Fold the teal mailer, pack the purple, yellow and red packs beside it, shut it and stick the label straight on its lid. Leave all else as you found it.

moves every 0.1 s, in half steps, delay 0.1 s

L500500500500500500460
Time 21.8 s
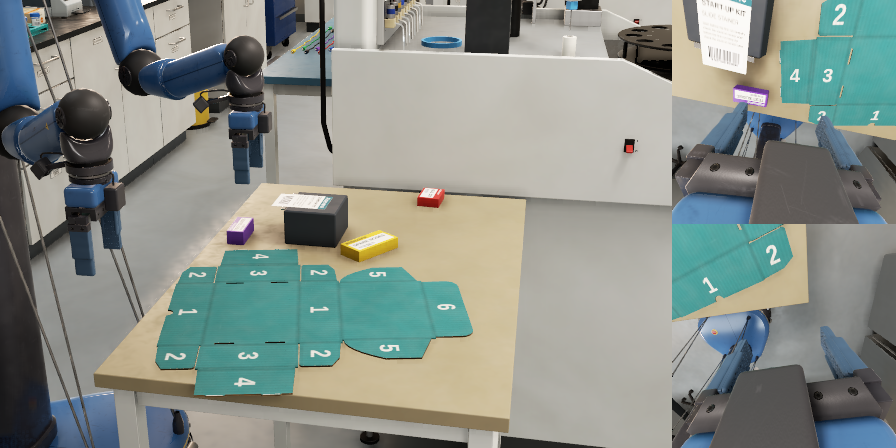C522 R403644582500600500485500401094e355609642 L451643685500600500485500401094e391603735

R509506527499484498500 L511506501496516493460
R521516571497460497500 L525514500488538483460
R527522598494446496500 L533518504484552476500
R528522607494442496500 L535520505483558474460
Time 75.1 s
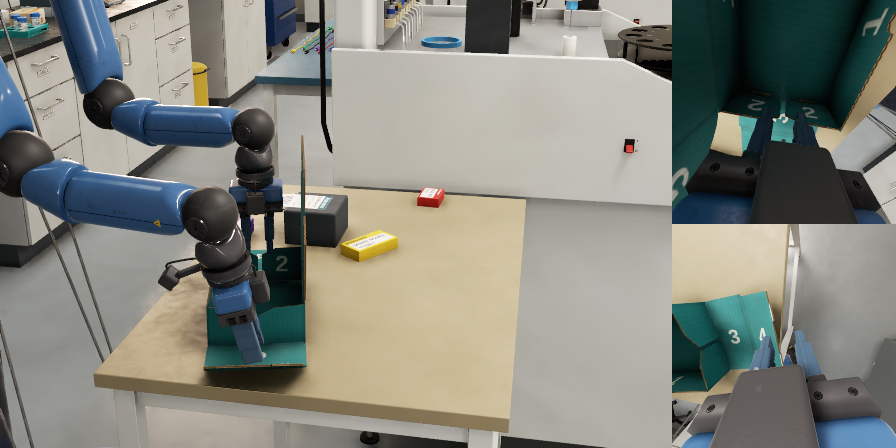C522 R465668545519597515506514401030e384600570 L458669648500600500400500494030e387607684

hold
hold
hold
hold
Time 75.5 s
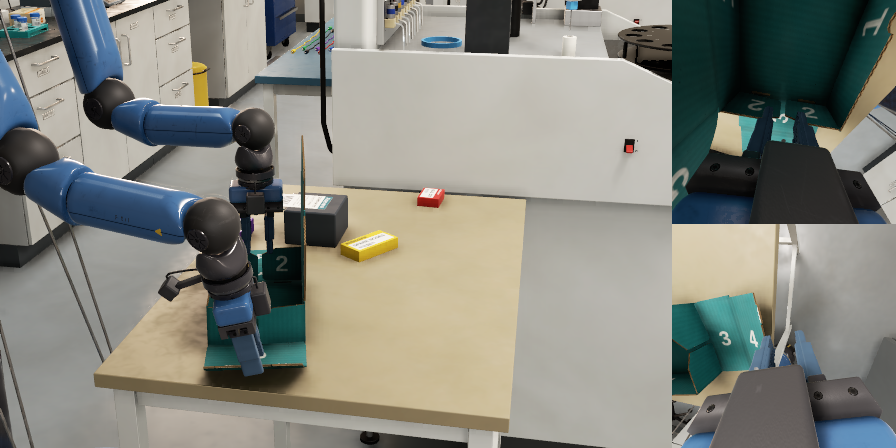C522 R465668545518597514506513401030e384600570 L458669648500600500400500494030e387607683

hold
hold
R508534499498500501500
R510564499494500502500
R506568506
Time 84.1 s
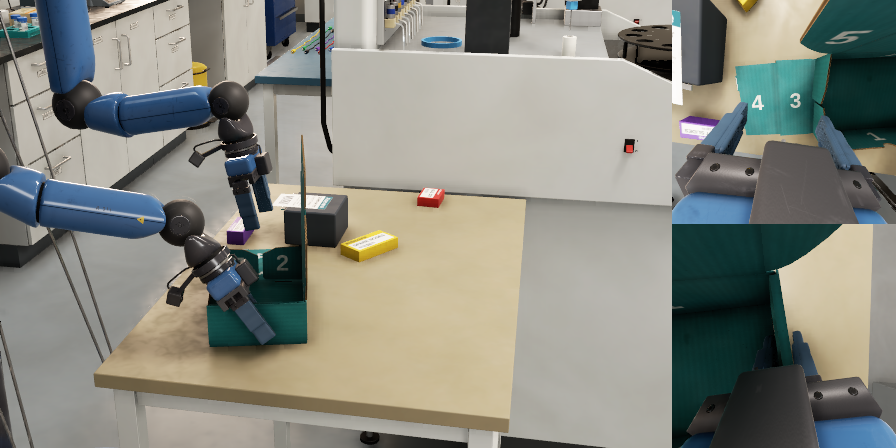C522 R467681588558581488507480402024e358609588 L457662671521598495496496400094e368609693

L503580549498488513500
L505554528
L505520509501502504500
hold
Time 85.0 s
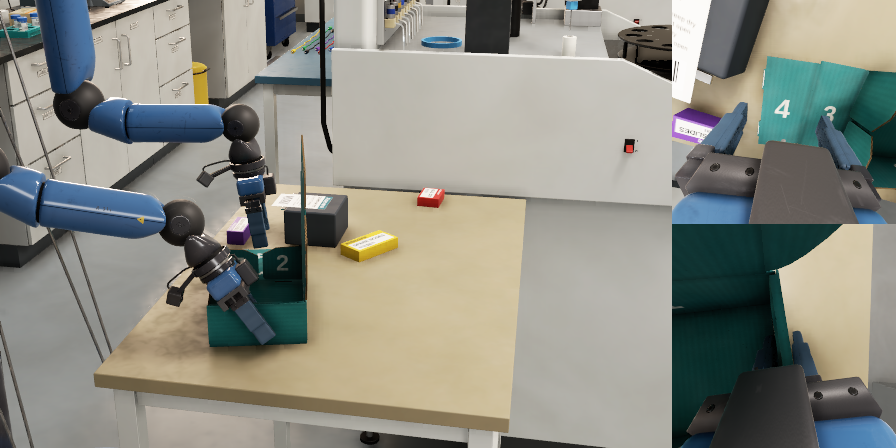C522 R467681588558581488507480402024e358609588 L456675680515599495505494400094e370609692

hold
hold
hold
L506530494499500504500
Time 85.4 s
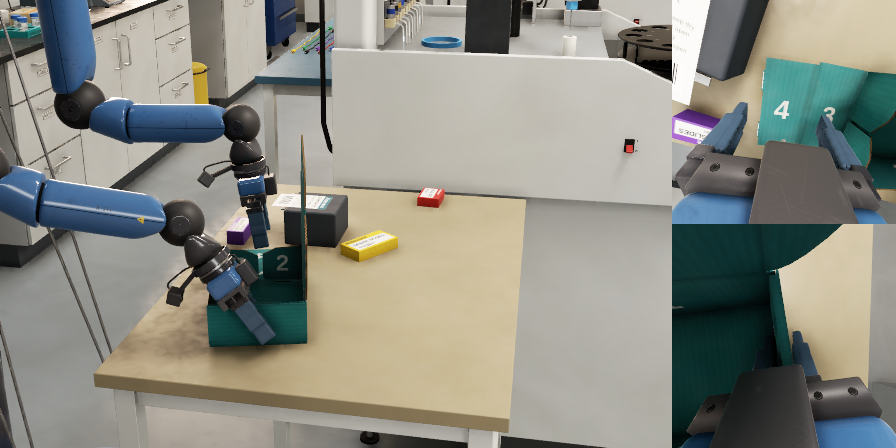C522 R467681588558581488507480402024e358609588 L457675679515599495505494400094e370609692

L505554490501498508500
L505550490500498506500
L506532492
L505516490
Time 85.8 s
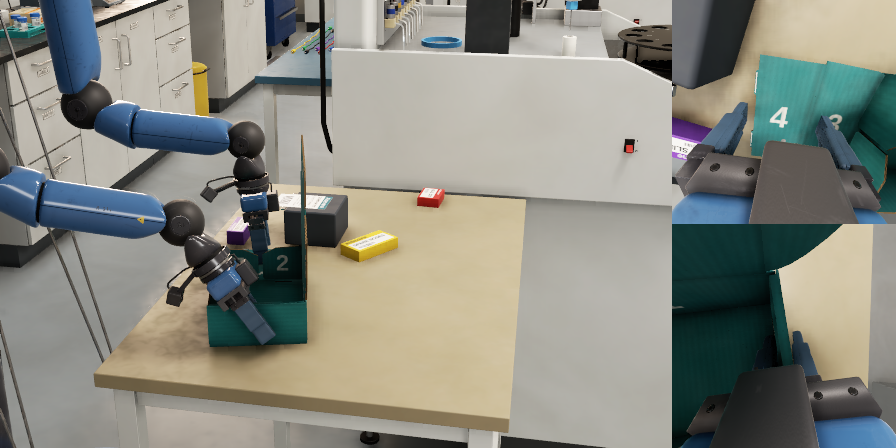C522 R467681588558581488507480402024e358609588 L457684678511599495507494400094e374609692

L506510486
L505510484
L507508483
L506506486
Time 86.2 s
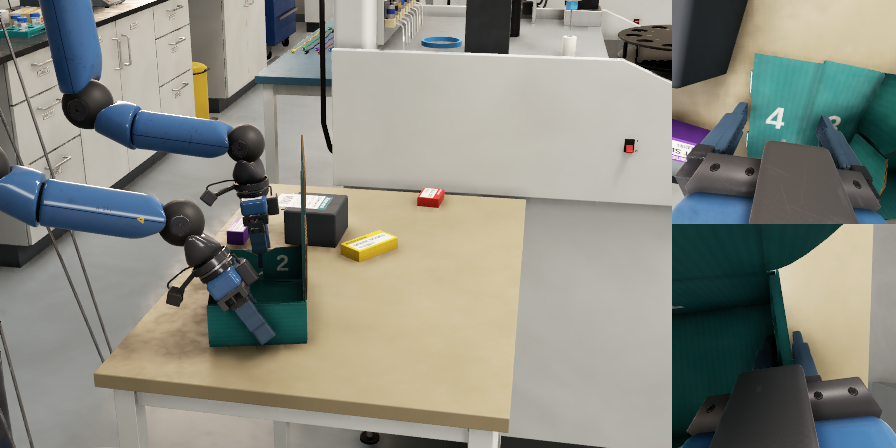C522 R467681588558581488507480402024e358609588 L457684676511599497507496400094e374609691

L506502487
L505496490489500499500
L505488490485500499500
L506482487482500497500
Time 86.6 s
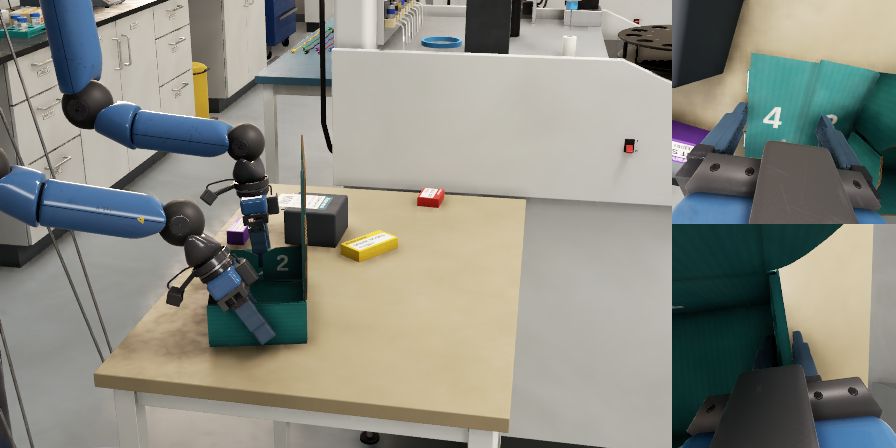C522 R467681588558581488507480402024e358609588 L457683676512599492506491401094e373609692

L506478487480500498500
L506472486479500494500
L507468481479498492500
L507468475485498492500
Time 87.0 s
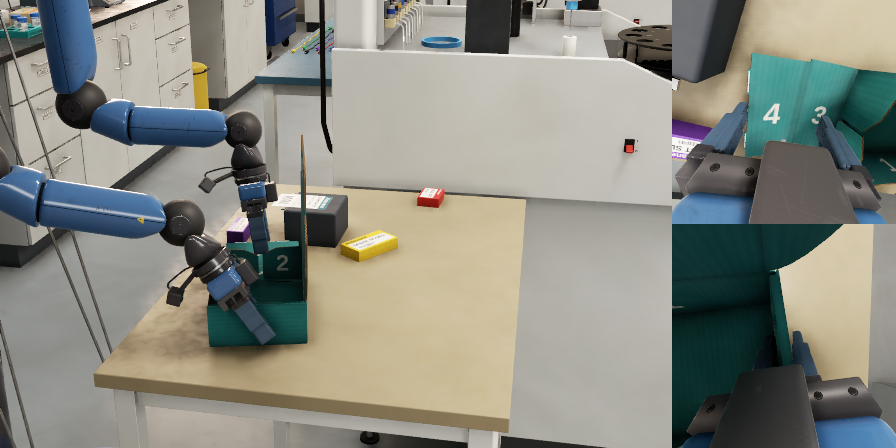C522 R467681588558581488507480402024e358609588 L457676675516597480506479402094e369609693

L507468468491498492500
L508472460495498491500
L507476456496498493500
L507480456496498493500
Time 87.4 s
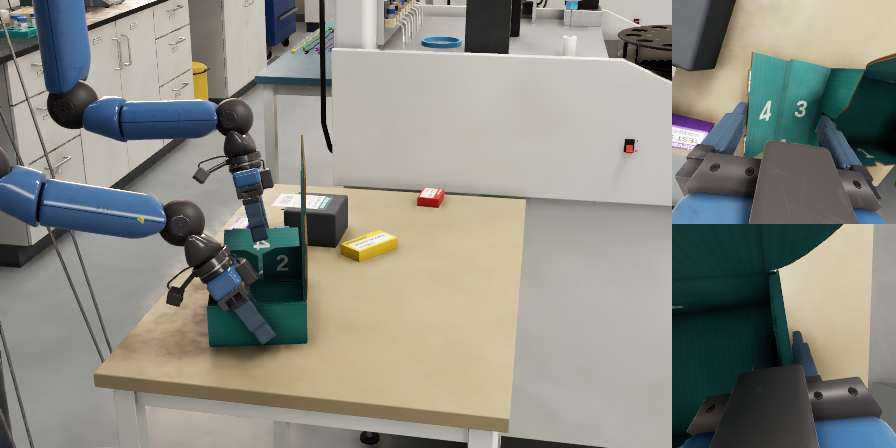C522 R467681588558581488507480402024e358609588 L457669669523595479506477403094e366609693

L509484455496498493500
L509490457
L507496458
L508504460
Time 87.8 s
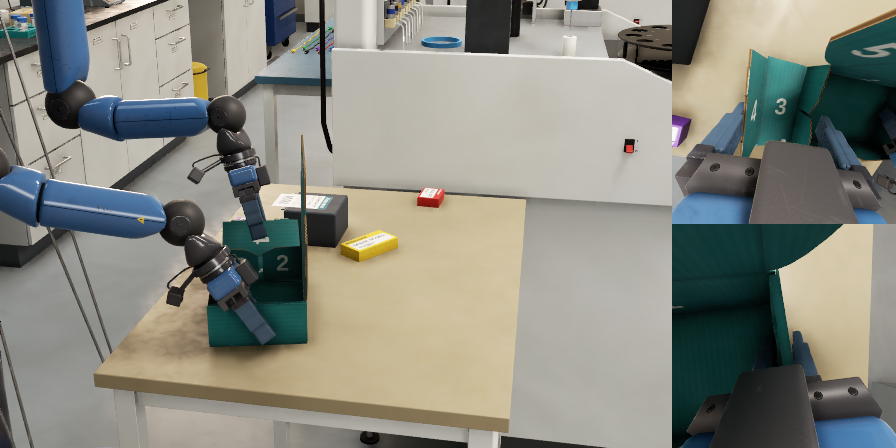C522 R467681588558581487507480402024e358609588 L458666660526594478506476403094e366609693

L507508470501500502486
L506502513
L503496556503502503460
L502496579506502504460
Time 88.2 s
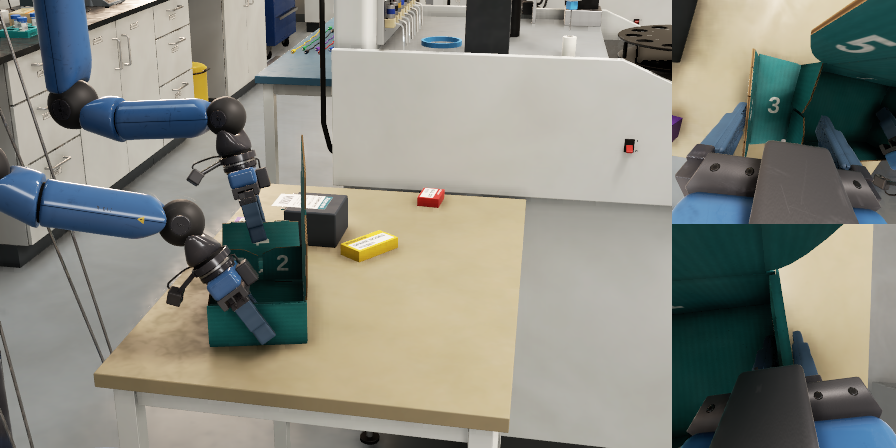C522 R467681588558581487507480402024e358609588 L458665663525595479506477403094e366609693

L502500585506500504460
L503510587508500504460
L505516587508500506464
L507520588508500506500
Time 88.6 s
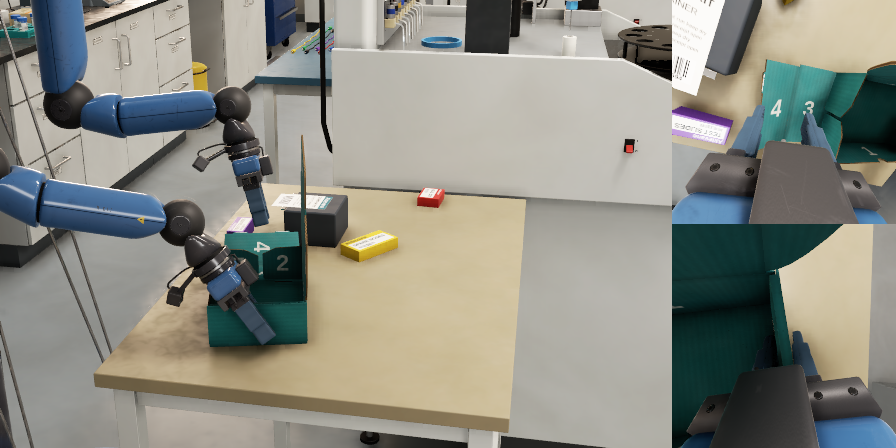C522 R467681588558581488507480402024e358609588 L457666682522596483506482402037e365609693

L508520584508500504500
L506514551508500504500
L506506517
hold
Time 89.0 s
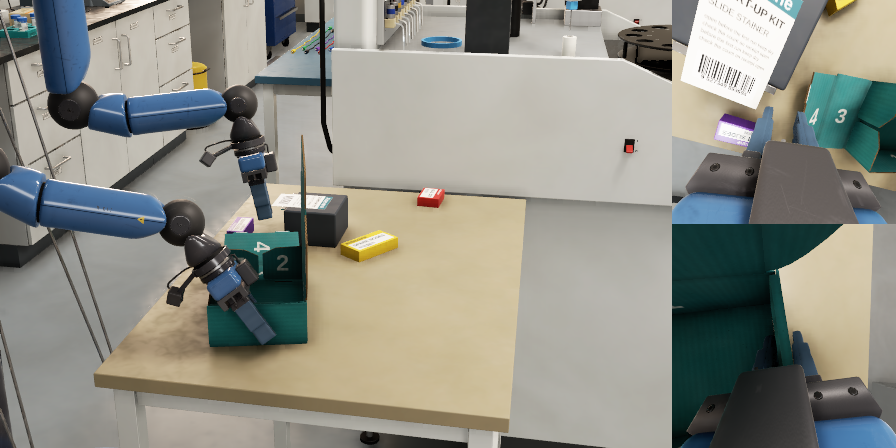C522 R467681588558581488507480402024e358609588 L457669694520597487506486401030e367609693

hold
L506536498503500501500
L508566498505502503500
L508568493
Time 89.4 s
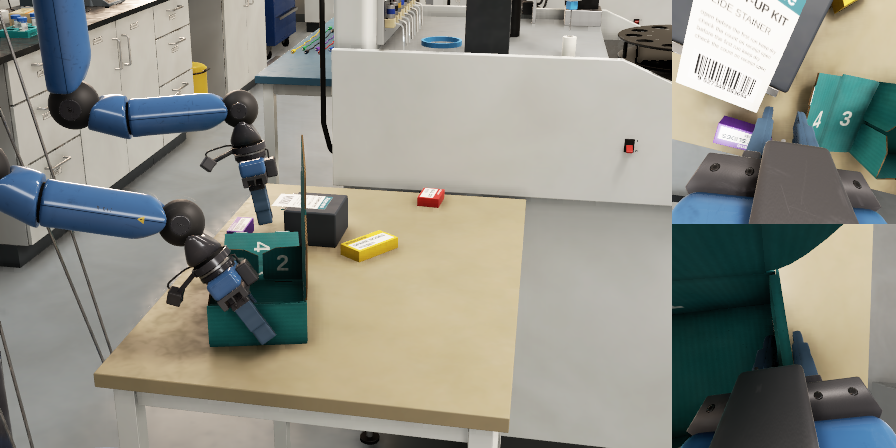C522 R467681588558581487507480402024e358609588 L457676694519598489506488401030e368609693

L507552483504500499500
L507520475503498497500
L507488468
L506476467499500498500
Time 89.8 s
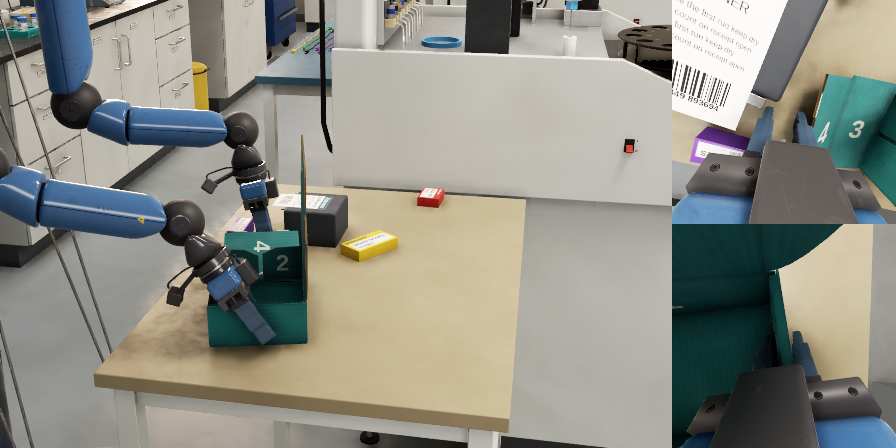C522 R467681588558581487507480402024e358609588 L458680689521597491506489401030e368609693

L508480466
L509502462
L508522460
L509528462502500499500
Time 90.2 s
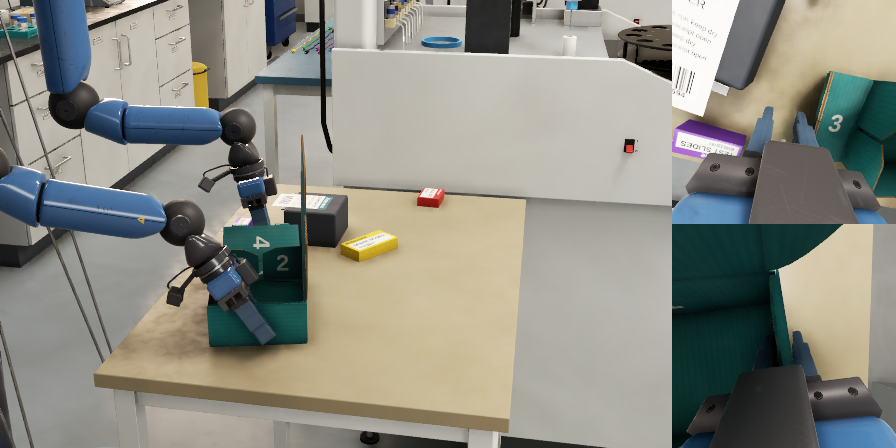C522 R467681588558581487507480402024e358609588 L458679681522597491506489401029e368609693

L509520468503500497500
L507494477503500495500
L505468484504500494500
L507458481506500494500
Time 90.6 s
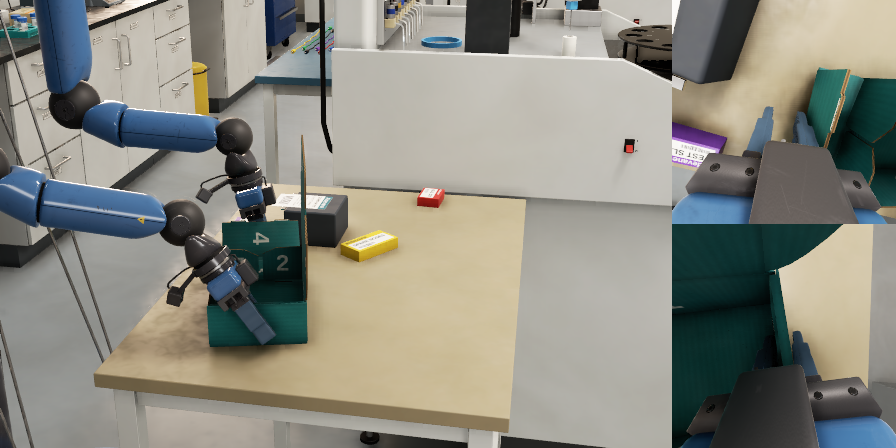C522 R467681588558581487507480402024e358609588 L459677676526596493506491401029e366609693

L507460477506500494500
L508464472506500494500
L507466470506500492517
L508470472504500492500
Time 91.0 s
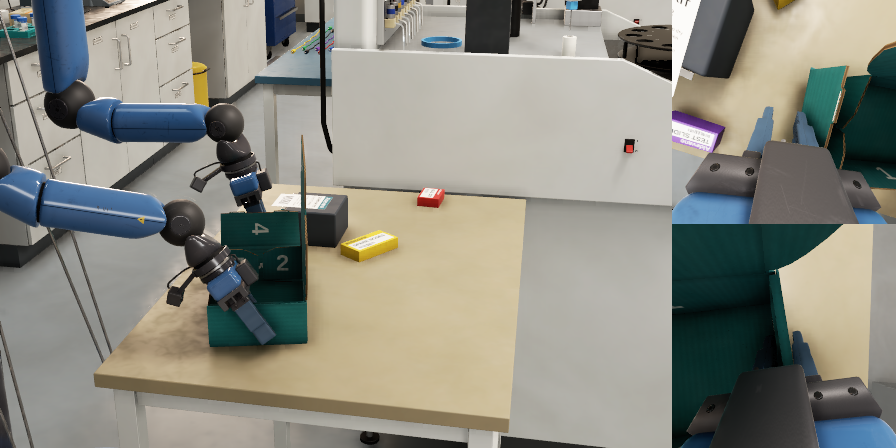C522 R467681588558581487507480402024e358609588 L459668671532595498506496400029e364609694

L508476474504500494535
L508482474504500494500
L508488472504500494522
L508490466503500497500
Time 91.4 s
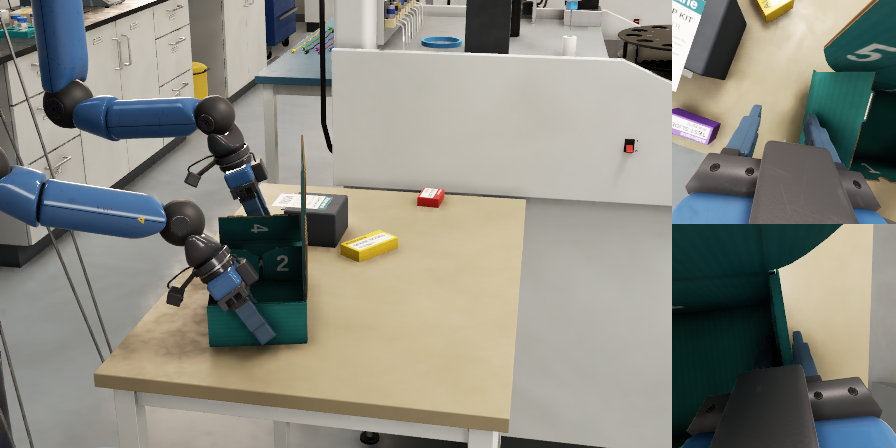C522 R467681588558581488507480402024e358609588 L459663666537593501506499400066e364609694

L508494460502500499500
L509500457
L509506455500500500500
L510516459
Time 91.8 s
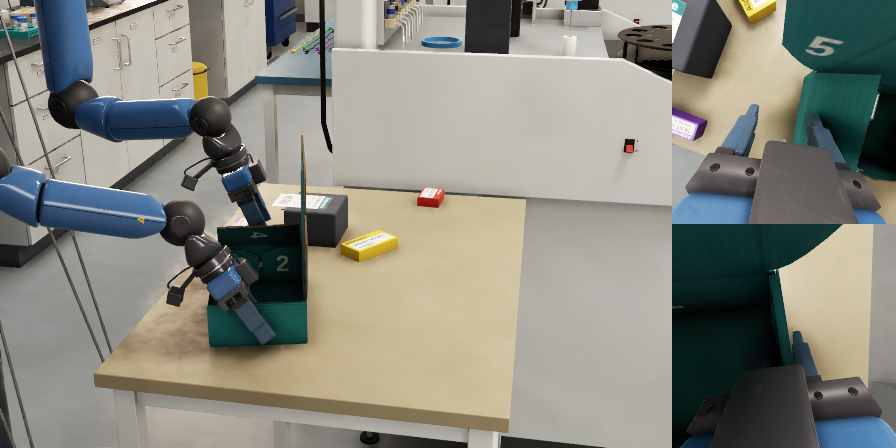C522 R467681588558581487507480402024e358609588 L460662657538593503506500400065e368609693

L509524462498500501497
L509532463500500500500
L509538468501500496488
L508538474500500487500
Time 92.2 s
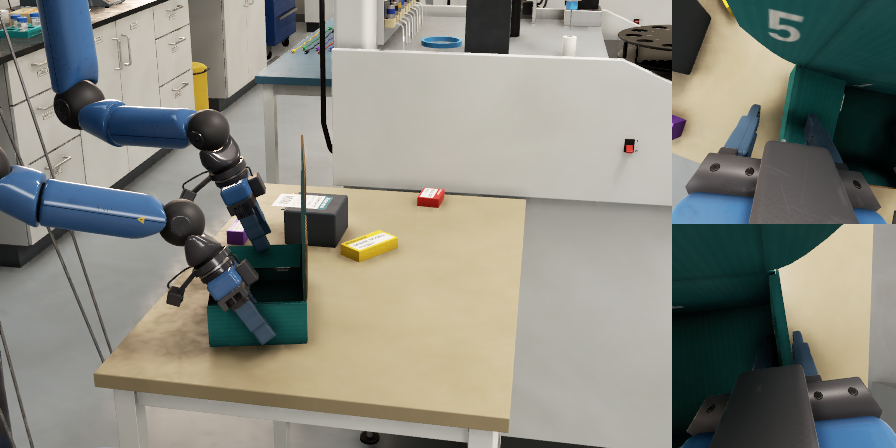C522 R467681588558581488507480402024e358609588 L460667650540592503506500400053e371609691

L508536480501500479491
L509536489502500480500
L511534496501502489488
L514532504501500491500
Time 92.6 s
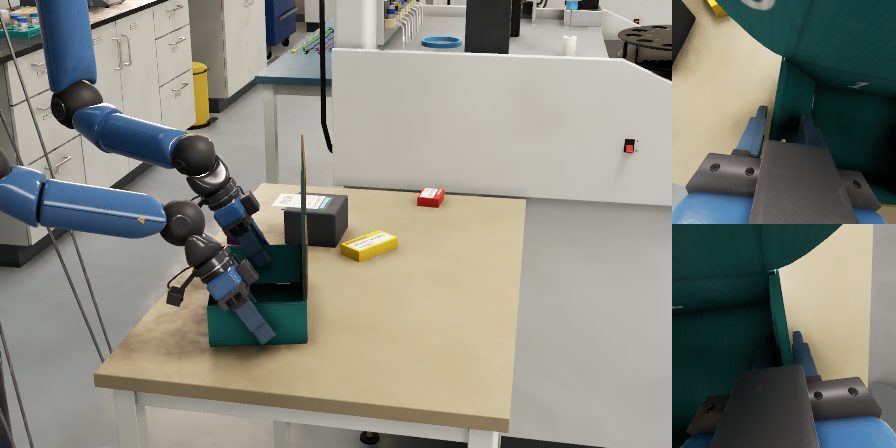C522 R467681588558581487507480402024e359609588 L461673647552585503506500400034e369609692

L517532507501500489490
L518532511501500489489
L517530507501500491490
L516530510
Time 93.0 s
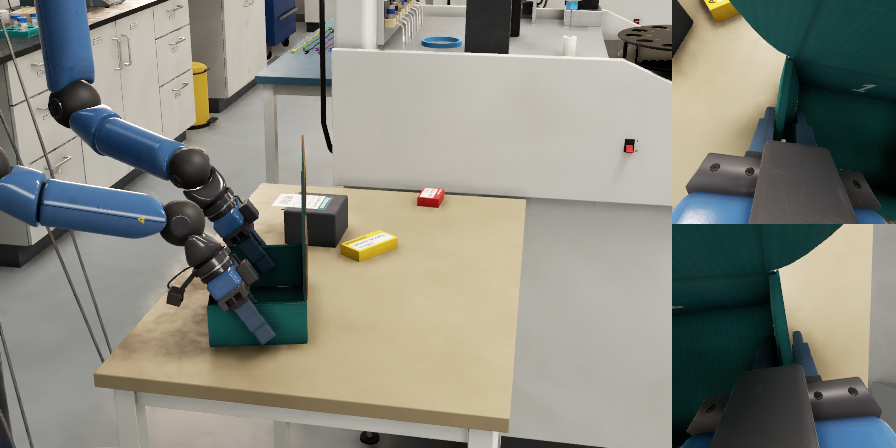C522 R467681588558581487507480402024e359608588 L463675648559581502505498400025e367609693

L514532512504498501490
L515534514505498503490
L515534514507498502490
L514532517520496502500
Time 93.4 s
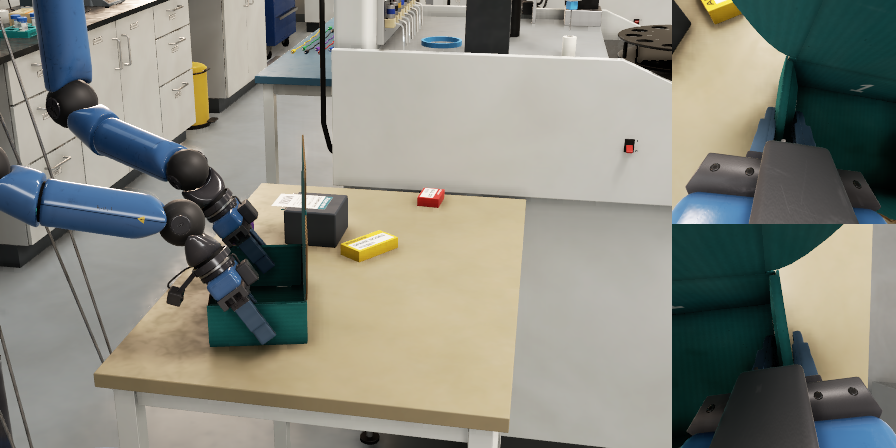C522 R467681588558581487507480402024e359608588 L463675648560580500504496400024e367609694

L515532520530496503500
L514532523535498505490
L510530526535498505490
L510528524529496505490
